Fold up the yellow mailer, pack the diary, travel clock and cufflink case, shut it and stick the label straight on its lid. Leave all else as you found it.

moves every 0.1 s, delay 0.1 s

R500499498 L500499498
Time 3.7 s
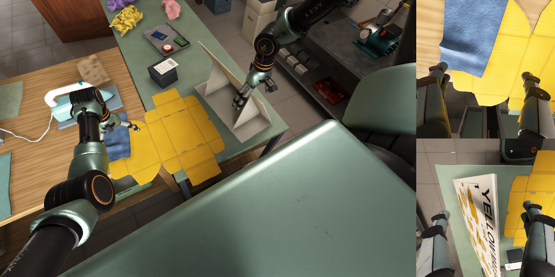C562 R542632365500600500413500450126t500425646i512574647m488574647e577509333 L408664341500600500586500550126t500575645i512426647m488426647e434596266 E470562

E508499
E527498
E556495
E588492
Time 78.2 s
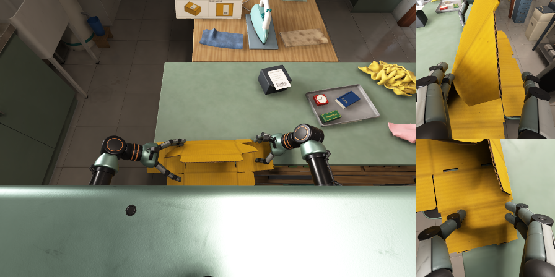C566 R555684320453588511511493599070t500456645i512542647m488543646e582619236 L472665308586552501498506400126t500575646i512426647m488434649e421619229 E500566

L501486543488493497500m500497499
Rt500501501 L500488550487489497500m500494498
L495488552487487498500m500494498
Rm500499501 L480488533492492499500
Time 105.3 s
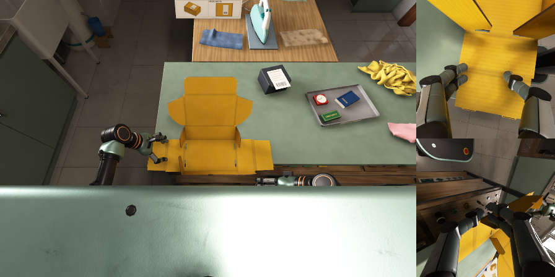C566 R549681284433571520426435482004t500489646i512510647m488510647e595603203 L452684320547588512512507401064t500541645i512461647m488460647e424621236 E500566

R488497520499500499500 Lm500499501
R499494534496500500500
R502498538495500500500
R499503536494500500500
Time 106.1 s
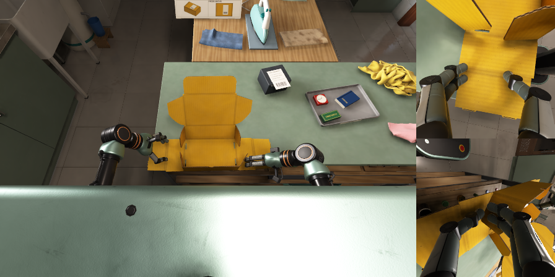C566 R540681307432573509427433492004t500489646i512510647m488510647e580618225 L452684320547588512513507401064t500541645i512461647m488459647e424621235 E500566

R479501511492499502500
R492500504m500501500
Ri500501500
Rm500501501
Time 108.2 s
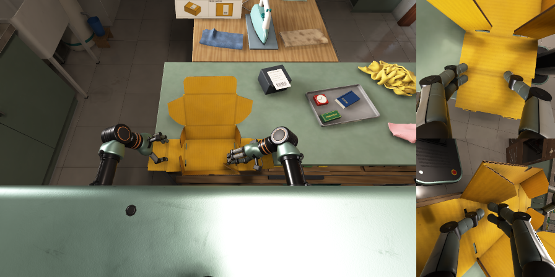C566 R528681309431572492428431505004t500489646i512511647m488510647e569622236 L452684320547587512512507401064t500541645i512461647m488460646e424621235 E500566

R524501504513500500500i500499499
hold
hold
hold
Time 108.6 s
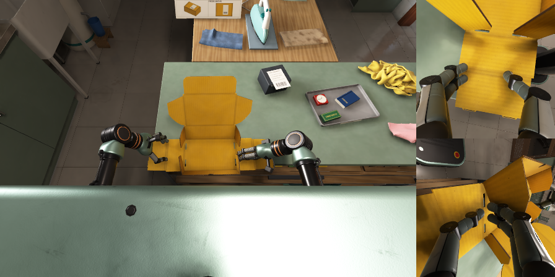C566 R535681311431572502428431495004t500489646i512510646m488510647e575621233 L451684320547588512512507401064t500541646i512461647m488460647e424621236 E500566

hold
R500500501 Lt500495500
R502498499498502500500t500492500i500507500m500507500
R506494495494507501500t500488500i500512500m500512500
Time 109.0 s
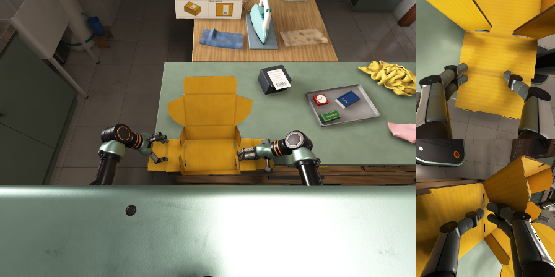C566 R536681311431572502428431495004t500489646i512510646m488510647e575620232 L452684320547587512512507401064t500541646i512461647m488460647e424621235 E500566

R510490490489513502500t500489500
R512486485485518503500
R510483480482521503500
R505479477480522504500
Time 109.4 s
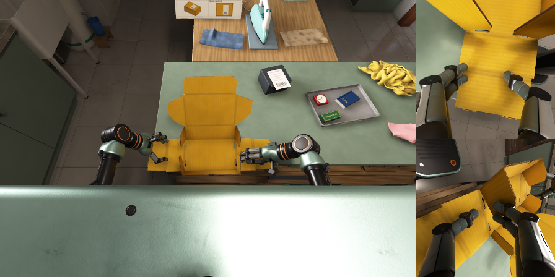C566 R540676305429570505432430523027t500478646i512521646m488521647e584617223 L452684320547587512512507401064t500541645i512461647m488460646e424621235 E500566

R498478476479523505500 Lm500501501
R490479477478524505500
R482482478477524505500
R475487481477524505500 Lt500496500
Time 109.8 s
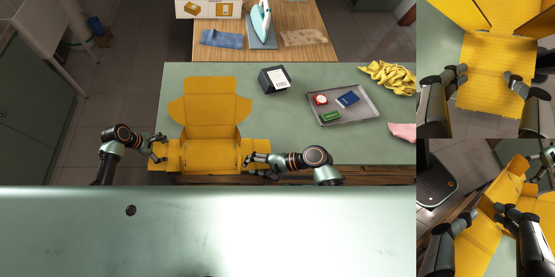C566 R538666294427568508453441565028t500477646i512522646m488522647e589611211 L452684320547588512512507401064t500541645i512461647m488460647e424621236 E500566

R472496487478523506500
R472506496479521506500
R475513503480519505500
R480516507483516504500 Lm500502501
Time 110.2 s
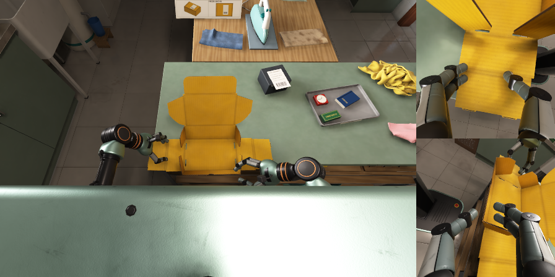C566 R527666289425565512484465592028t500477646i512522646m488522647e574613206 L452684321547587512513507401064t500541645i512461647m488459647e424621236 E500566

R484516508488511503500
R483517507 Lt500496501
R482516505499501500500
R485512504
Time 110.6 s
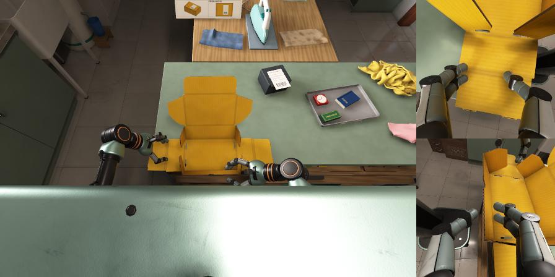C566 R519673292424564513498478597028t500477646i512522646m488522647e563616208 L452684320547587512513507401064t500541645i512461647m488460647e424621235 E500566

R491507503t500505500i500495500m500494500
hold
Rt500505500m500494500 Lm500501500
Rt500505500i500495500m500494500
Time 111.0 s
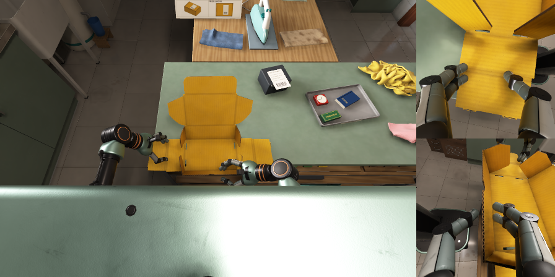C566 R516676292424564513498478597020t500481646i512518646m488518647e560616209 L452684321547587512512507401064t500541646i512461647m488460647e424621235 E500566

Rt500505500i500495500m500494500
Rt500505500m500494500
Rt500505500i500495500m500494499
Rt500505500i500495500m500499499
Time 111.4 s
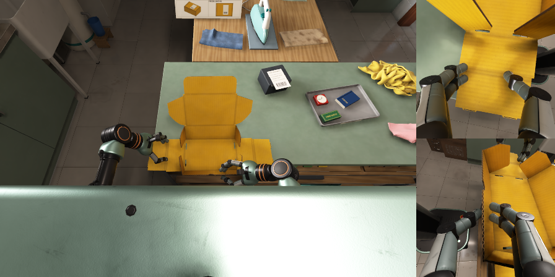C566 R516676292424564513498478597009t500487646i512513646m488512647e560616209 L452684320547587512512507401064t500541646i512461647m488460647e424621236 E500566

Rt500505500i500495500
Rt500503500i500495500
Rt500499500i500495500
Rt500504498i500498499m500497499
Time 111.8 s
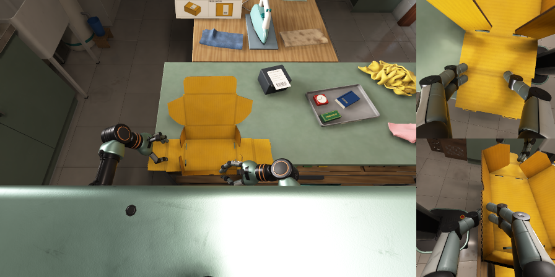C566 R516676292424564513498478597002t500491646i512508647m488512647e560616209 L452684321547587512512507401064t500541646i512461647m488460646e424621236 E500566

Rt500516492i500490495m500488495
Rt500527484i500482490m500480490
R500500503497500500500t500529481i500479487m500477488
R500499506490500500500t500527482i500478488
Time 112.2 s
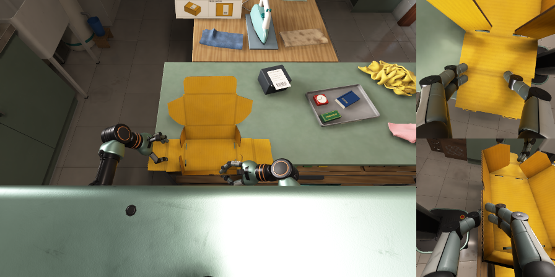C566 R516676292424564513498478598000t500494644i512506646m488511646e560617210 L452684321547587512512507401064t500541646i512461647m488460646e424621236 E500566

R500498509485500500500
R500498510484500499500
R500499509484500499500
R500499509484500500500
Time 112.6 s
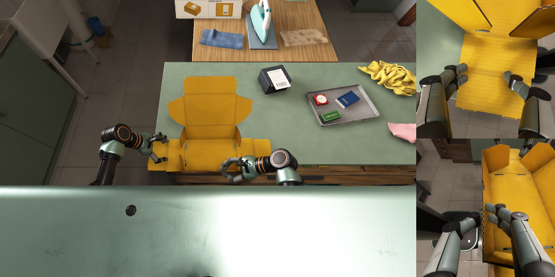C566 R516675295424565501498496600000t500494644i512506645m488510645e560619217 L452684321547587512512507401064t500541646i512461647m488460646e424621236 E500566

R500500510484500500500
R500501510483500499500
R500501508487500499500
R500501505493500499500 Lm500502501
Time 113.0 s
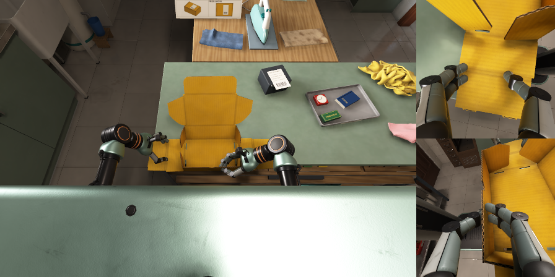C566 R516674298425564484498522598000t500494644i512506645m488510645e559622231 L452684320547587512512507401064t500541646i512461647m488460646e424621236 E500566

hold
hold
hold
L500500499
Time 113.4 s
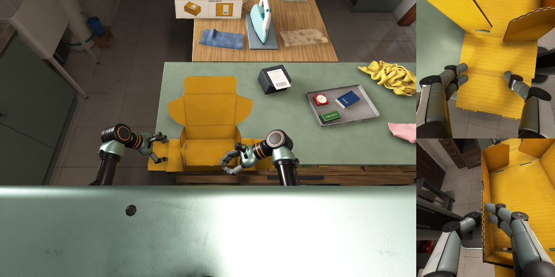C566 R516674299425564482499525597000t500494644i512506645m488510645e559622232 L452684321547587512512507401064t500541646i512461647m488460647e424621236 E500566

L500490498502501500500
L497485494506508498500t500498500m500501500
L493487488509516497500t500502500
L490488482513521496500t500503499m500499499
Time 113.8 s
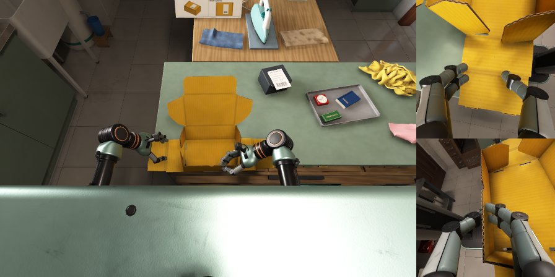C566 R516674298425564482498526597000t500494644i512506645m488510645e559622231 L451680318548587513507510401059t500537646i512461647m488462647e422620232 E500566

L489487480516524495500
L488487479517525494500t500502500
L488487479517525494500t500501500m500499500
L488487480518524494500
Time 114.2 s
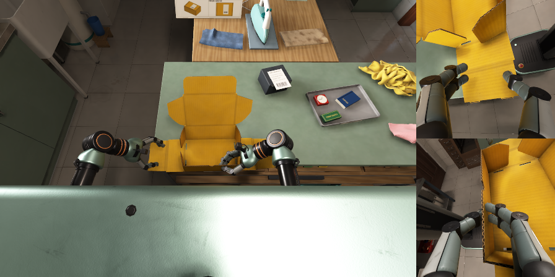C566 R516674299425564482498526597000t500494644i512506645m488510645e560622231 L446674310560579512472535411063t500540645i512461647m488461646e405612224 E500566

L488487479519523494500
L488487479520523494500
L489487480521522494500
L489487479522521494500
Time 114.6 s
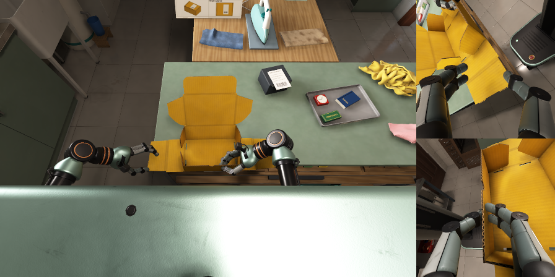C566 R516674299425564482498526597000t500494644i512506645m488510645e560622231 L442669302569571511451558435063t500541646i512461647m488460647e394605219 E500566

L489487479522520494500
L490488482520517494500
L492490485517514495500
L493493488514511496500
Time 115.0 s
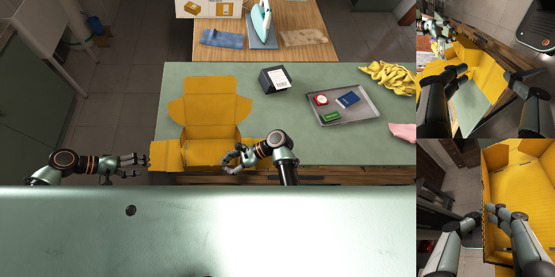C566 R516674299425564482498526597000t500494644i512506645m488510645e560622231 L437663293579560511443579477063t500541645i512460647m488460647e381591216 E500566

L495495491511508497500
L498497495
hold
L501499499500501500500
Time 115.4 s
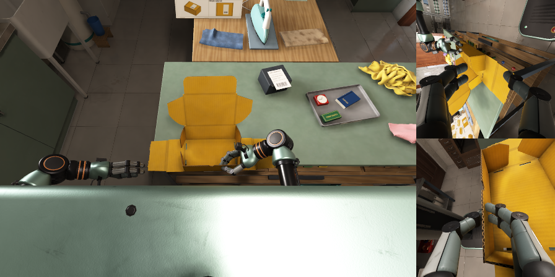C566 R516674299425564482498526597000t500494644i512506645m488510645e560622231 L435661290582556510445583492063t500541645i512460647m488460647e379588216 E500566

hold
hold
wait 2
L501499499
L500499497
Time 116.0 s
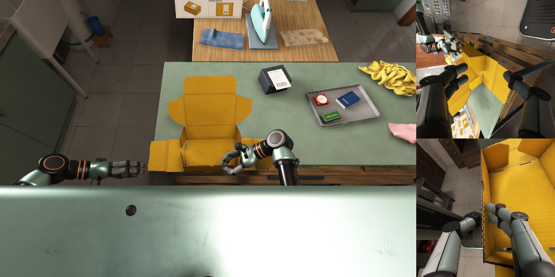C566 R516674299425564482498526597000t500494644i512506645m488510645e560622231 L435661290582556510445583493063t500541646i512460647m488460647e379588216 E500566

L500499497
hold
L501499499
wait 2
Rt500526483m500477488 Lt500505501i500495501m500496501
Lt500514503i500485502m500485502
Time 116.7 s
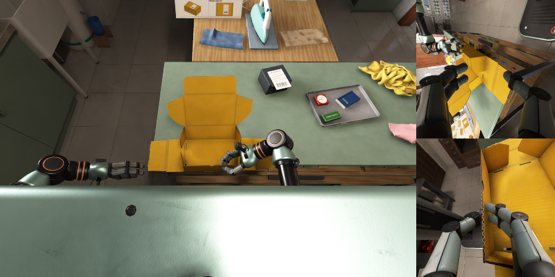C566 R516674299425564482498526597000t500494644i512506645m488510645e560622231 L435661289582556510445583493063t500541646i512460647m488460647e378587216 E500566

Lt500524502i500478502m500478502
Lt500526500i500471499m500471499
Lt500519499i500478498m500478498
Lt500512498
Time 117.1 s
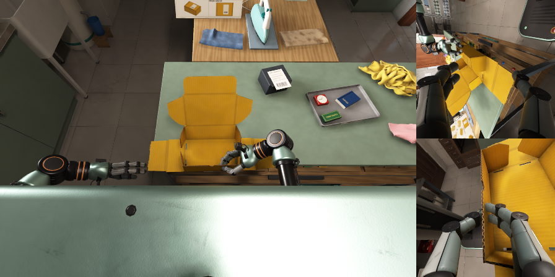C566 R516674299425564482498526597000t500494644i512506645m488510645e560622231 L434661289582556510445583493115t500566648i512434649m488434649e378587216 E500566

Lt500507498
hold
Lt500498499i500503500m500503500
L501502499t500488500i500512500m500512500
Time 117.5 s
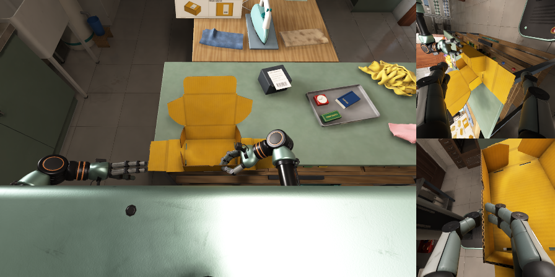C566 R516674299425564482498526597000t500494644i512506645m488510645e560622231 L434661289582556510445583493126t500575646i512426647m488426647e378587216 E500566

L501505499
L501508499500499500500t500490499i500510499m500510499
L501510499t500493499i500510499m500510499
L501511499t500494500i500510500m500511500
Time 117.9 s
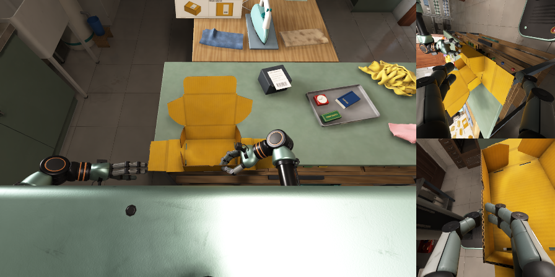C566 R516674299425564482498526597000t500494644i512506645m488510645e560622231 L435663289582556510445583492106t500562646i512439647m488439647e381591215 E500566

L502512499500500499500t500494500i500511500m500512500
L502513498t500494500i500512500m500512499
L501513498500499500500t500493500i500511497m500512496
L501512499499499500500t500492500i500512492m500512490
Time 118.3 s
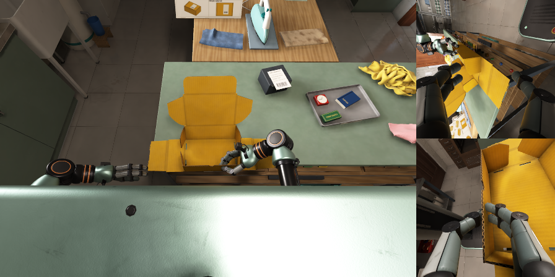C566 R516674299425564482498526597000t500494644i512506645m488510645e560622231 L435669288583555511446584492085t500555646i512453647m488453646e386596214 E500566

L502512499t500492500i500513485m500513485
L502513499t500491497i500511487m500511488
L501513498500500499500t500491493i500510491m500510493
L501513498t500491490i500510497m500510498
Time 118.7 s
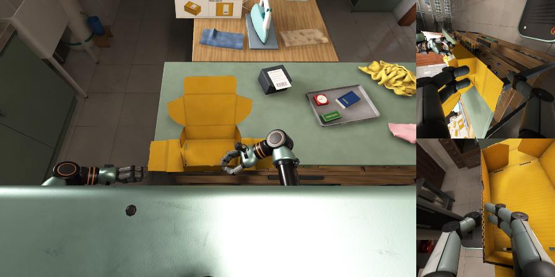C566 R516674299425564482498526597000t500494644i512506645m488510645e560622231 L435675288583554511447584491059t500545644i512469633m488469632e391601215 E500566

L502513499500499500500t500488486i500510499m500512499
L502513499t500489490i500505500m500505500
L501512499499499500500t500491494i500505500m500505500
L501512498t500494498i500504500
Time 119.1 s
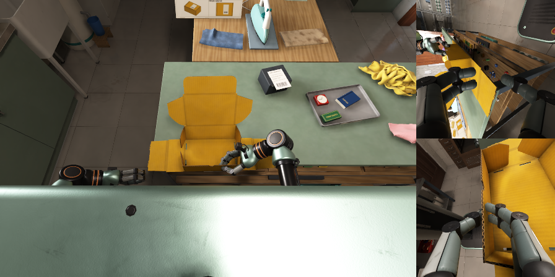C566 R516674299425564482498526597000t500494644i512506645m488510645e560622231 L436681288584554511447584490035t500531630i512478631m488479631e395605217 E500566

L502513498500500499500t500495500
L502513499t500494500
L501513499500499500500t500496499i500501499m500501499
L501512499t500494498i500504498m500504498
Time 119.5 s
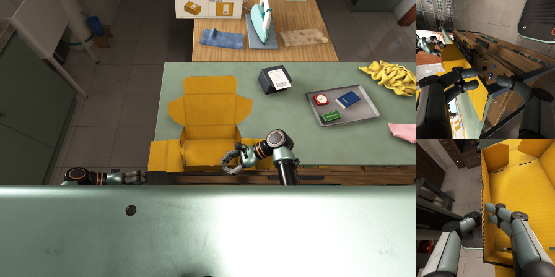C566 R516674299425564482498526597000t500494644i512506645m488510645e560622231 L436687287584552512449585490026t500524630i512481631m488481631e399608219 E500566

L501512498499500500500t500498500i500501500m500501500
L501513498499500499500t500496499i500503499m500503499
L501513499t500499501i500499501m500498501
L502513499500499500500t500499501
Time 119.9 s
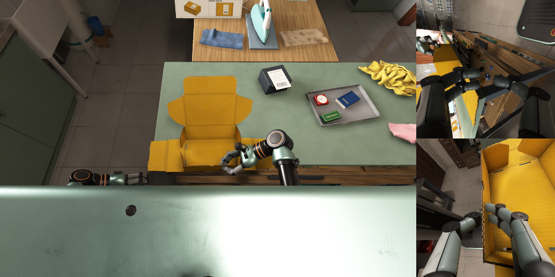C566 R516674299425564482498526597000t500494644i512506645m488510645e560622231 L436693287585552512450586488019t500520629i512484630m488484630e403611222 E500566

L502512499m500498501
L501513498
Rt500526484 L501513499500500499500
L501513498499500499500
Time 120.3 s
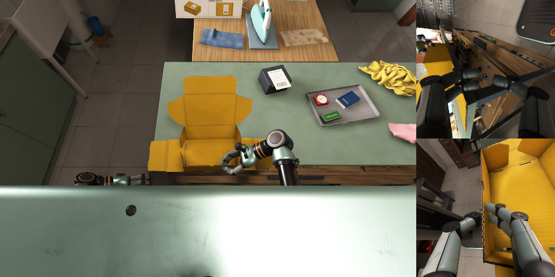C566 R516674299425564482498526597000t500494644i512506645m488510645e560622231 L437699287585551512450586488020t500520630i512483630m488482631e406613226 E500566

L502512499499499500500
L502512499
L501513498
L501512499500500500500
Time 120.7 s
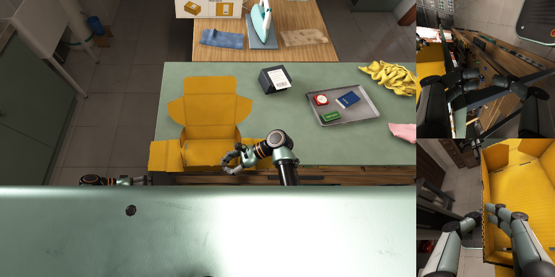C566 R516674299425564482498526597000t500494644i512506645m488510645e560622231 L437705286585551513451586487020t500520630i512483630m488482631e409615231 E500566

L501510499
L501508499500500499500
L501506500
L502503507
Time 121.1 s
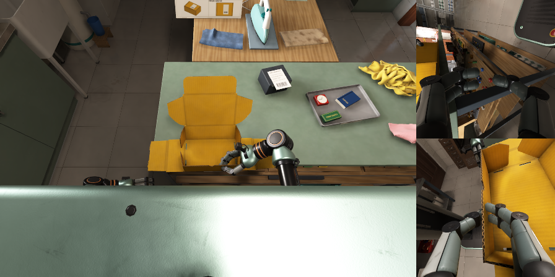C566 R516674299425564482498526597000t500494644i512506645m488510645e560622231 L437709286586549513452587487020t500520630i512483630m488482631e411617237 E500566

L502501515
L502500519
L502500518
L502499512
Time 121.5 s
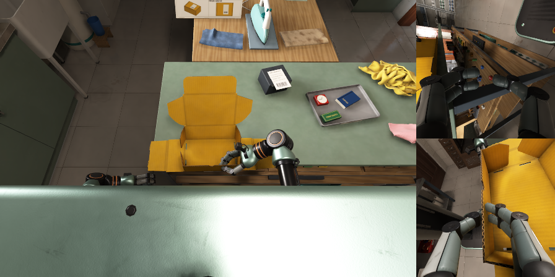C566 R516674299425564482498526597000t500494644i512506645m488510645e560622231 L438710292586549513452587487020t500520630i512483630m488482631e412617245 E500566

L500498504
L499487501
L499473502501499500500
L500464502
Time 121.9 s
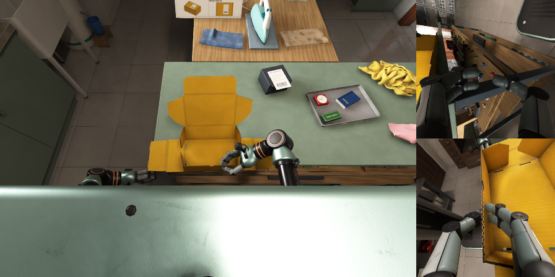C566 R516674298425564482498526597000t500494644i512506645m488510645e560622231 L438706295586550513452587487020t500520630i512483630m488482631e410616238 E500566

L500459503501500499500
L504456504502501499500
L513452503504501499500
L523451501504501500500
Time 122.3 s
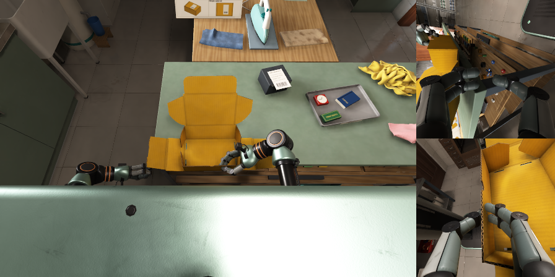C566 R516674298425564482498526597000t500493645i512505645m488510645e560622231 L439688297586550514452587489020t500520630i512483630m488482631e403611225 E500566

L533453501505500503500
R501501499 L539460501506500506500
L543468501506503510500
L542478502505505511500m500499500
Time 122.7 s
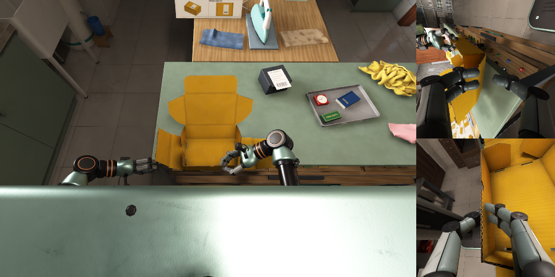C566 R516674299425564482498525597000t500493645i512505645m488510645e560622231 L454670297582555516445584495020t500520630i512483630m488483631e403608213 E500566

L538485503503504507500
L532489502
Ri500481489m500476487 L518494501
L505498500500500500500
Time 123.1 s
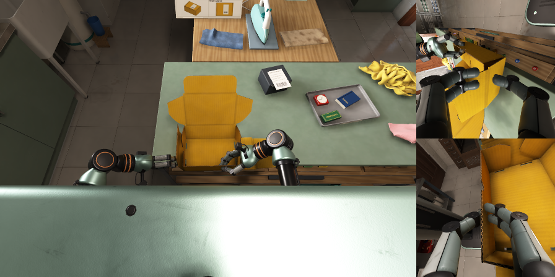C566 R516674299425564482498525597000t500493645i512505645m488510645e559622231 L468664298578561515438579501020t500520630i512483630m488483630e416614212 E500566

Lm500498501
L496501499
L484506498499498497500
L471511497498497494500
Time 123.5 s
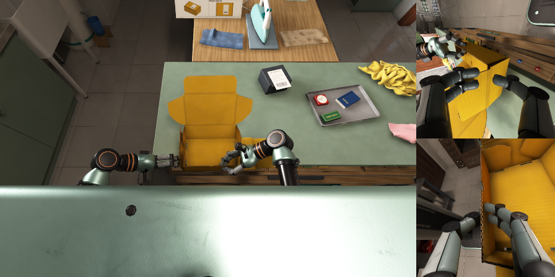C566 R516674299425564482498525597000t500493645i512505645m488510645e560622231 L467664298578561515439579501021t500520630i512483630m488481631e412612212 E500566

L464513497498496493500
L461516498497496492500
L460526498496499492500m500501500
L462534499496501493500
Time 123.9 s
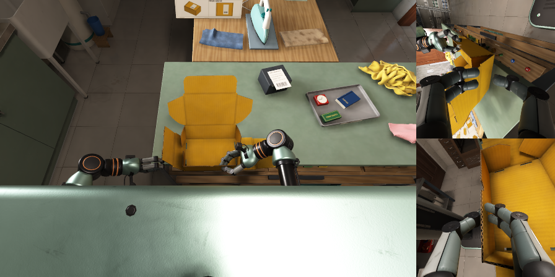C566 R516674299425564482498525597000t500493645i512505645m488510645e560622231 L451671297584552517448585494021t500520630i512483630m488481631e401608217 E500566

L471530500
L481522501
L492511500
hold
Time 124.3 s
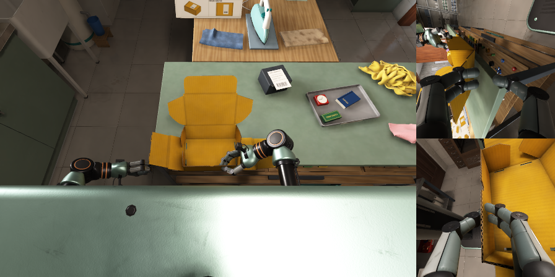C566 R516674298425564482498526597000t500493645i512505645m488510645e560622231 L440683297587548515453588492021t500520630i512483630m488482631e401611224 E500566

hold
L500499499
L500499501
L499497509499500504500
